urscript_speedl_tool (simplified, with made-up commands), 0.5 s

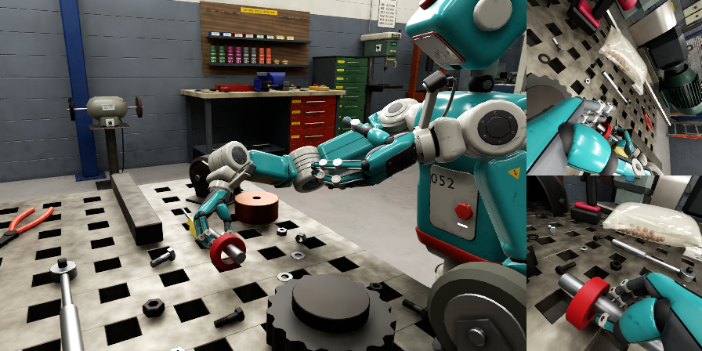R -64 263 530, 39 78 -49, -79 2 -61, 12, tips 10 20 82, 13 42 83, 2 40 82, -9 35 80, -19 36 72. L 85 82 427, -78 -14 62, 54 -65 54, 63, tips 10 8 81, 14 -68 83, 2 -70 83, -8 -70 81, -19 -68 68. Camera 315, 0 27 96, 100 -1 0

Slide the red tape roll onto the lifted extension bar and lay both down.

right: speedl(in_tool([-0.019, 0.000, 0.029, -0.01, -0.05, -0.01]), a=5)
right: rq_move(255)
right: set_thumb([0.000, 0.000, 0.000])
right: set_index([0.000, 0.000, 0.000])
right: set_middle([0.000, 0.000, 0.000])
right: set_ring([0.000, 0.000, 0.000])
right: set_little([0.000, 0.000, 0.000])
left: speedl(in_tool([0.000, 0.000, 0.000, 0.00, 0.00, 0.00]), a=5)
left: rq_move(0)
left: set_thumb([0.000, 0.000, 0.000])
left: set_index([0.000, 0.000, 0.000])
left: set_middle([0.000, 0.000, 0.000])
left: set_ring([0.000, 0.000, 0.000])
left: set_little([0.000, 0.000, 0.000])
